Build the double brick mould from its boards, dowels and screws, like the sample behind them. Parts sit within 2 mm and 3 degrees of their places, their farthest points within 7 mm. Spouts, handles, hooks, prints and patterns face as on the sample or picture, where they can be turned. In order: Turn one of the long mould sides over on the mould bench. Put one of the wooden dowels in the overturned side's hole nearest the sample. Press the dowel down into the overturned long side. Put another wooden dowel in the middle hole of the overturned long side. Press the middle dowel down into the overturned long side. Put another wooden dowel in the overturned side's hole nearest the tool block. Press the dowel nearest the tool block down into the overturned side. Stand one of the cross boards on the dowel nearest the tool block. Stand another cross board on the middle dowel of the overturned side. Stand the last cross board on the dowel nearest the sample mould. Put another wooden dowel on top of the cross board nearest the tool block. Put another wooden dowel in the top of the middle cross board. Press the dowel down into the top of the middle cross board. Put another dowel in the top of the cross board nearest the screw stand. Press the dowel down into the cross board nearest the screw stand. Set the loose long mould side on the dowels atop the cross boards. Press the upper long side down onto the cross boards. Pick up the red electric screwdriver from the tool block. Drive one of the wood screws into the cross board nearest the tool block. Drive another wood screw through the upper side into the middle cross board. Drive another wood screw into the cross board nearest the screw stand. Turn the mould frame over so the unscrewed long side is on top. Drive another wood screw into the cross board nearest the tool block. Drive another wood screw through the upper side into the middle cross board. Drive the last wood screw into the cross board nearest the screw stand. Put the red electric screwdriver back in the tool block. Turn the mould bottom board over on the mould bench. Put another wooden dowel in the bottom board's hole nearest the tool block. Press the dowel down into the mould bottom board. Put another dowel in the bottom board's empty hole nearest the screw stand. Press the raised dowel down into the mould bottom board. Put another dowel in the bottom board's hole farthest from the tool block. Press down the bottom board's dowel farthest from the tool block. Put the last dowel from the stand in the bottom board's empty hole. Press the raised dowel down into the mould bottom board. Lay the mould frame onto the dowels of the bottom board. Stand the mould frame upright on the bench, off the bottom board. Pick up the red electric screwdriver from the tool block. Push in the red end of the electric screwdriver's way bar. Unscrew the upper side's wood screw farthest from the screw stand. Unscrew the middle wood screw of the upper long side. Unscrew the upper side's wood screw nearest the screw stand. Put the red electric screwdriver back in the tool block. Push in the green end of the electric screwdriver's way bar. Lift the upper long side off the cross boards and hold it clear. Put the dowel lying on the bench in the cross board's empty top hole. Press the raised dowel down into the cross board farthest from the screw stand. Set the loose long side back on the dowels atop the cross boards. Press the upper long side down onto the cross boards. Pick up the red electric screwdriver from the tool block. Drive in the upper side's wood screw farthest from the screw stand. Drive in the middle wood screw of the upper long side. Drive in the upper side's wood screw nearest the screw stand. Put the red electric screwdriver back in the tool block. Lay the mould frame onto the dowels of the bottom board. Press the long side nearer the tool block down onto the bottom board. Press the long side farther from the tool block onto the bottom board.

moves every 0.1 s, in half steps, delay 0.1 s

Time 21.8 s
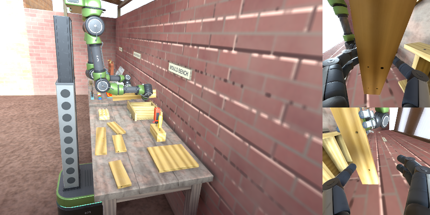C519 R472609683485499599500400500094t500444646i512555647m488555647e399585599 L440631704531523408513595528068t500542644i512457646m488457646e353585700

R539424406500528500500 L482524461539522486500
R539424408502528500500 L482524459537524486500
R539422408502528500500 L484526459537524488500
R541422407502528500500 L485526457537524488500
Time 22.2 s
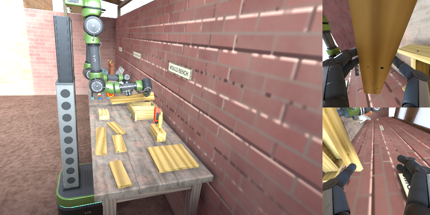C519 R478598669500500600500400500094t500444646i512555647m488555647e394585597 L438635698521540411524586544068t500542644i512457646m488457646e349585697

R534436424500522500500 L485526457537522488500
R519462453 L485526457537522486500
L487526455537522486500
R500496496502502498500 L489526455537522486500
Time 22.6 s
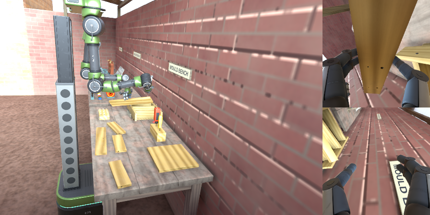C519 R484588657511500599500400500094t500444646i512555647m488555647e393585596 L435641691513558420537572559068t500542644i512457646m488457646e342584696

L491526452537522486500
L491528452537524488500
R496498500500500500500 L493528450537524488500
L497528450537522486500
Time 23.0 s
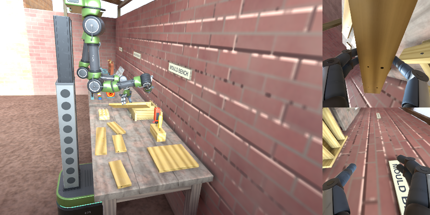C519 R484588657512499599500400499094t500444646i512555647m488555647e392585596 L434647683507575434551554567068t500542644i512457646m488457646e336583698

L501530448537522486500
L503532446537522486500
L509532443537524488500
L513532441537524488500
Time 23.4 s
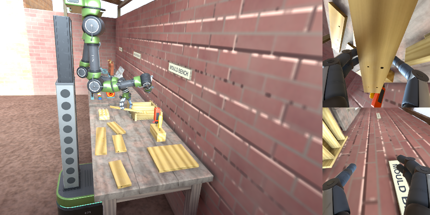C519 R484588657512499599500400499094t500444646i512555647m488555647e392585596 L434653674506588452564534569068t500542644i512457646m488457646e336583703

L520534437535524488500
L528538432535522488500
L544540423535522486500
L561542416533520488500
